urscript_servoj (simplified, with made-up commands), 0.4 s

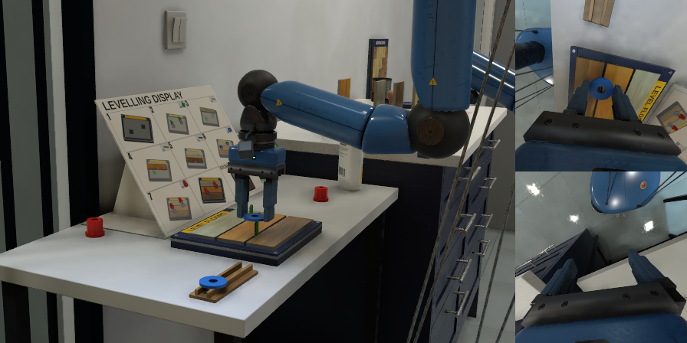R joints 5 -23 136 0 -113 -5, 279 -233 1025, 0 0 -100, 0 100 0, 94. L joints 14 -10 113 0 -103 -86, 366 289 960, 0 0 -100, 95 31 0, 43. Torso joints 845. Base. Camera -417 1165 1290, 65 -73 -21, -74 -67 2
right: servoj([0.0871, -0.4020, 2.3657, -0.0007, -1.9640, -0.0875])
right: rq_move(0)
left: servoj([0.2508, -0.1666, 1.9740, -0.0036, -1.8030, -1.5036])
left: rq_move(139)
set_torso([0.845])
set_base([0.000, 0.000, 0.0000])

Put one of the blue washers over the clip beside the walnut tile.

left: servoj([0.2201, -0.1602, 1.9670, 0.0030, -1.8020, -1.4707])
left: rq_move(147)
set_base([0.000, 0.000, 0.0001])
